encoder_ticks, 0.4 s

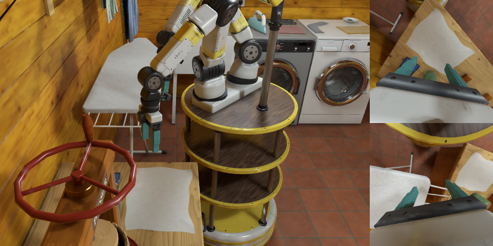R joints -51 33 23 116 -20 31 14, 238 321 250, -2 23 -97, -95 28 9, 85. L joints -23 -29 -112 117 -37 45 4, -20 604 239, 0 6 -100, -96 29 2, 86. Camera -846 1279 986, 59 -61 -53, -72 -70 1
1472,2428,2312,3368,1824,2398,2207,85,1792,1723,774,3374,1623,2557,2089,86

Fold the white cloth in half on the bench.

1371,2520,2354,3285,1766,2381,2151,67,1718,1637,642,3236,1593,2573,2211,69
